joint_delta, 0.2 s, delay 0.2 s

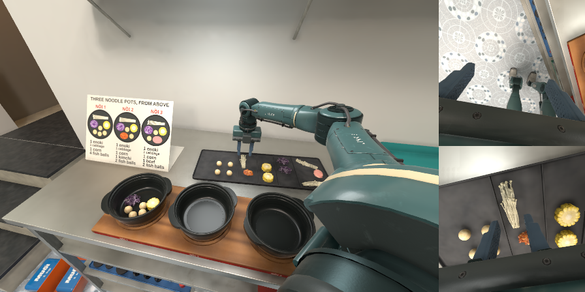R joints 81 62 -92 61 -89 79 44, 509 -516 67, 1 0 -100, -70 -72 -1, 38. L joints 105 47 -95 87 -80 97 -139, 508 259 242, 0 0 -100, 0 -100 0, 110. Torso joints 380. Base. Head -38 35. Camera 99 -54 525, 65 -51 -57, -62 -79 0

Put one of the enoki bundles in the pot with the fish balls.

R465492497490499458498487 B500500500
